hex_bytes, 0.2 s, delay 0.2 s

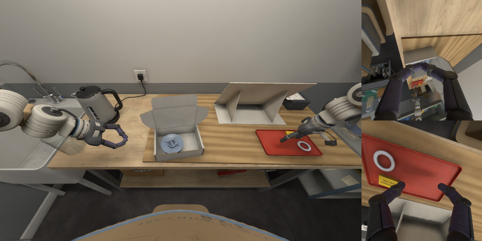R 541 501 327, 2 99 16, -97 6 -23, 71, tips 0 -44 146, 0 44 147. L -234 427 280, 51 81 30, -16 -26 95, 0, tips 0 6 143, 0 -5 143. Base. Head 0 48. Camera 596, 0 75 67, 100 0 0

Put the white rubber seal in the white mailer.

81E6E481B8258049CE6D9800800800800800800800800800800800800FF280082A80F8007C581B800800800800800
